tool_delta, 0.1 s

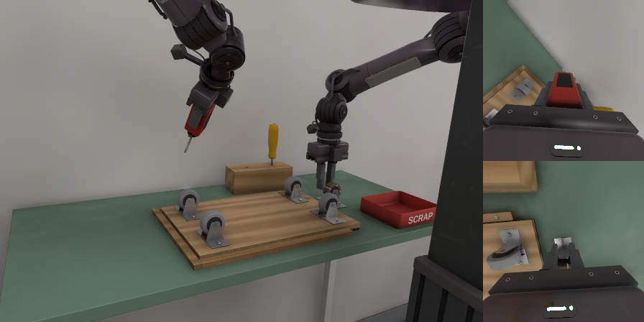R 248 327 1039, 1 100 0, 89 0 46, 22. L -92 125 888, -31 71 64, 39 -52 76, 42. Base. Camera 371, 1 25 97, 100 -4 0

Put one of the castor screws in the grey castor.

R501500518500500500500 L500500499500500500490 B500500500
